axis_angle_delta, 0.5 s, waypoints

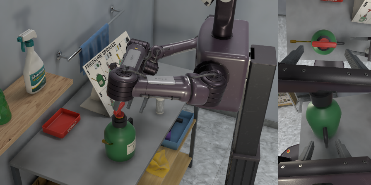R 406 -127 935, 20 72 -67, 96 -27 0, 56. L 429 17 1090, 30 -8 -95, -27 -96 0, 110. Base. Camera 77 1443 2220, 16 -79 -60, -98 -20 1

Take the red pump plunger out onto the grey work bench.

left position: 2.1 -0.3 -6.7; rotation: 0.05 0.04 1.00 1.8
base: 0.0 0.0 0.0
